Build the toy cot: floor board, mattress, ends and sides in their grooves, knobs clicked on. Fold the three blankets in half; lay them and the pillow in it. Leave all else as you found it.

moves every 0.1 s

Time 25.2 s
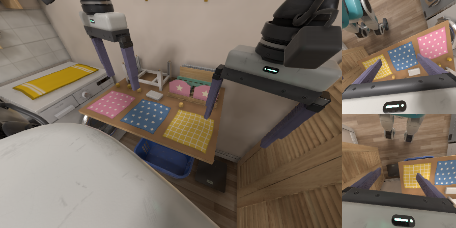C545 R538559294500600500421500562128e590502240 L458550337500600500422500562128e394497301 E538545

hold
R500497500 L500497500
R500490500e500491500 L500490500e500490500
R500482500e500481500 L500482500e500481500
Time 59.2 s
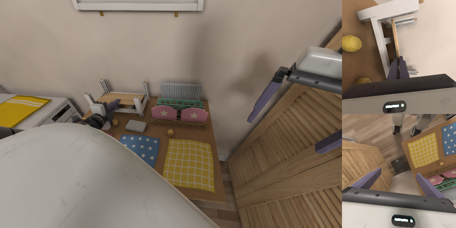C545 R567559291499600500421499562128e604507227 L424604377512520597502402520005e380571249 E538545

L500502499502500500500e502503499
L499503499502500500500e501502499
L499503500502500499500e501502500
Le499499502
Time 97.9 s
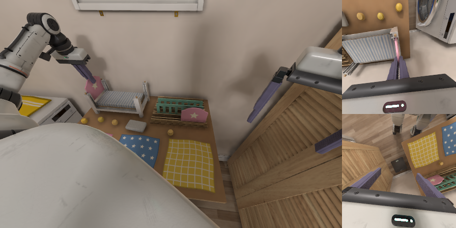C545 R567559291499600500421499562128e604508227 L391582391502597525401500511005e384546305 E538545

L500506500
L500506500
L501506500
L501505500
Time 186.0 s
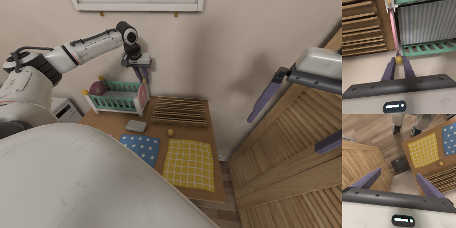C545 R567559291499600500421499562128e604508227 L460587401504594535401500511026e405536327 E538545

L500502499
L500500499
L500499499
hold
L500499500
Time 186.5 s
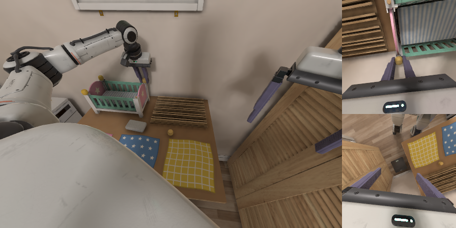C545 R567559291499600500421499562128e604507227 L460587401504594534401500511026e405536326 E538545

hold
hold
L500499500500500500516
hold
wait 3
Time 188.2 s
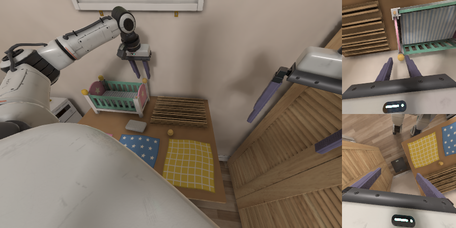C545 R567559291499600500421500562128e604507227 L462577395504594534401500511046e404535326 E538545

L523499478
L530500475
L533500473e512495507
L531500472
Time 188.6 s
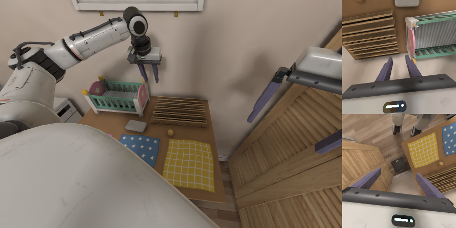C545 R567559291499600500421500562128e604508227 L476577384504594534401500511046e408534328 E538545

L528500472
L524502473
L521503473
L520505471
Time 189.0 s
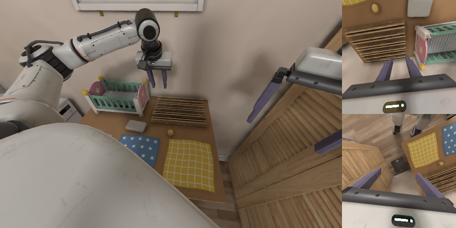C545 R567559291499600500421500562128e604508227 L485578373504594534401500511046e412534331 E538545

L519508470
L518511469
L517512469
L516514469
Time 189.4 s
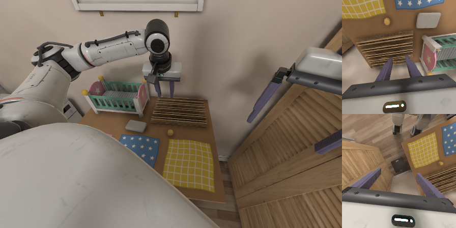C545 R567559291499600500421500562128e604508227 L494582358504594534401500511046e417535333 E538545

L514515470
L511516470
L507517471e509502503
L504517471e507502503
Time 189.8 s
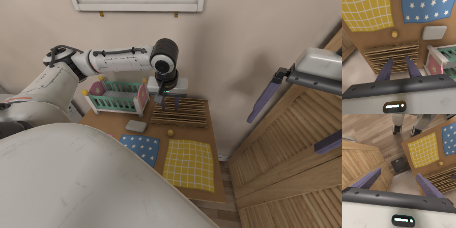C545 R567559291499600500421499562128e604508227 L498590345504594534401500511046e422537335 E538545

L501518471e506504502
L500521470
L499524471
L499526479
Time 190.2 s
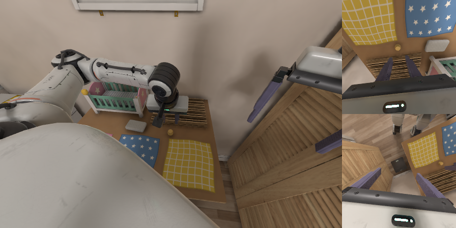C545 R567559291499600500421499562128e604507227 L498599333504594534401500511046e425539336 E538545

L500528488
L500532498
L500533505
L500530507
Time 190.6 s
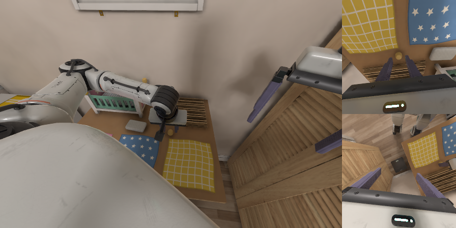C545 R567559291499600500421499562128e604507227 L498613332504594534401500511046e425545336 E538545

L501525505500500500500
L501518502
L500512501e500500500
L500506501e500499500
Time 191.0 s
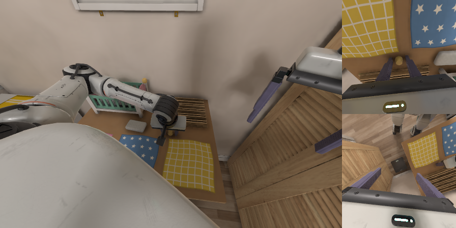C545 R567559291499600500421499562128e604508227 L498620333504594534401500511046e425548336 E538545

hold
hold
hold
L500500500500500500460
L500500500500500500460
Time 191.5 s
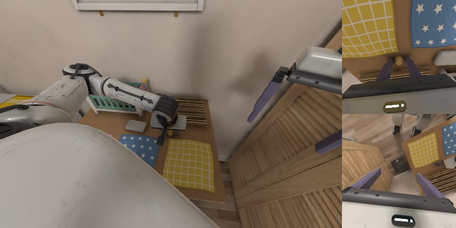C545 R567559291499600500421499562128e604507227 L498620333504594534401500511044e425548336 E538545

L500500500500500500460
L500500500500500500467
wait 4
L500496499
L500491499
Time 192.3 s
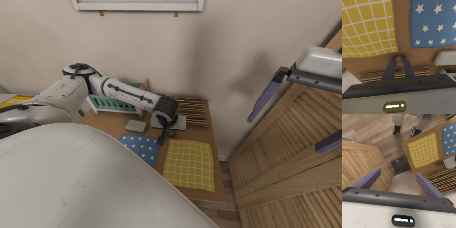C545 R567559291499600500421499562128e604507227 L498620333504594534401500511026e425548336 E538545

L499486499
L499481499
L500476500
L499473501
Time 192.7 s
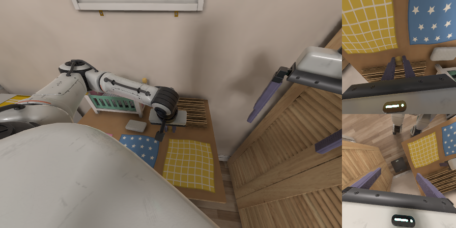C545 R567559291499600500421499562128e604507227 L498611333504594534401500511026e425545336 E538545

L498471505
L496471509
L494472513
L493474515
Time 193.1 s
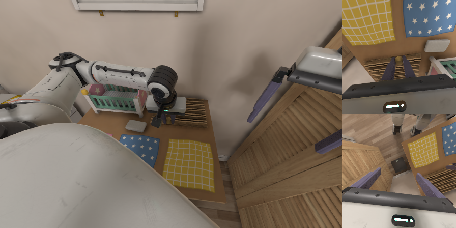C545 R567559291499600500421499562128e604507227 L496599336504594534401500511026e422540335 E538545

L492477516e488488496
L490480515
L487482515
L485483515
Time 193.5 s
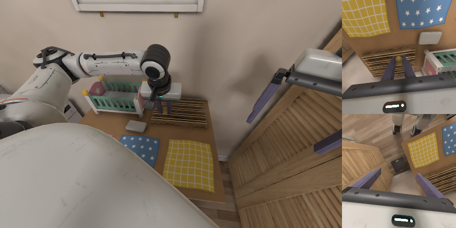C545 R567560291499600500421499562128e604508227 L492590343504594534401500511026e416537333 E538545

L482483516
L479484517
L476486516
L475488516
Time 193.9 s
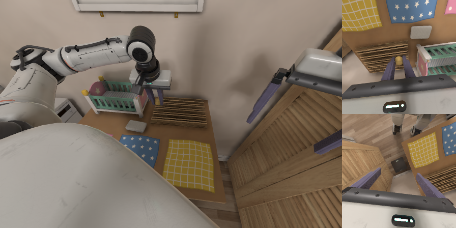C545 R567559291499600500421499562128e604508227 L483583350504594534401500511026e407535328 E538545

L474489516
L473491515
L474495514
L475499514
